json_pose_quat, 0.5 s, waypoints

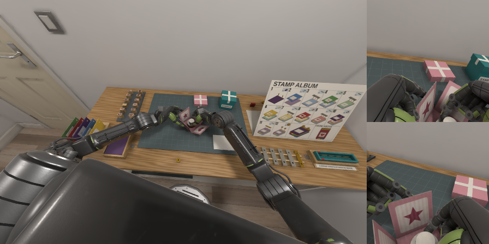R 487 112 47, -18 51 -84, 94 33 0, 13, tips 16 27 124, 15 66 125, 6 45 63, -10 43 56, -22 41 51. L 473 160 75, 25 -76 -60, -95 -31 0, 58, tips 15 3 124, 15 -97 126, 7 -43 74, -10 -40 66, -21 -39 60. Base. Head 19 55. Camera 90 26 615, 54 19 -82, 33 -95 0
{"right": {"position": [0.487, 0.112, 0.047], "rotation": [0.232, -0.554, -0.782, -0.164], "gripper": 0.013, "thumb": [0.016, 0.027, 0.124], "index": [0.015, 0.066, 0.125], "middle": [0.006, 0.045, 0.063], "ring": [-0.010, 0.043, 0.056], "little": [-0.022, 0.041, 0.051]}, "left": {"position": [0.473, 0.160, 0.075], "rotation": [0.261, 0.725, -0.525, 0.361], "gripper": 0.058, "thumb": [0.015, 0.003, 0.124], "index": [0.015, -0.097, 0.126], "middle": [0.007, -0.043, 0.074], "ring": [-0.010, -0.040, 0.066], "little": [-0.021, -0.039, 0.060]}, "base": [0.000, 0.000, 0.000], "head": [0.333, 0.960]}

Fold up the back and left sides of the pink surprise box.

{"right": {"position": [0.486, 0.111, 0.045], "rotation": [0.233, -0.554, -0.782, -0.163], "gripper": 0.000, "thumb": [0.015, 0.039, 0.121], "index": [0.017, 0.054, 0.122], "middle": [0.007, 0.045, 0.063], "little": [-0.021, 0.041, 0.051]}, "left": {"position": [0.479, 0.144, 0.083], "rotation": [0.254, 0.727, -0.528, 0.357], "gripper": 0.057, "thumb": [0.016, 0.003, 0.125], "middle": [0.006, -0.044, 0.074]}, "base": [0.000, 0.000, -0.001]}
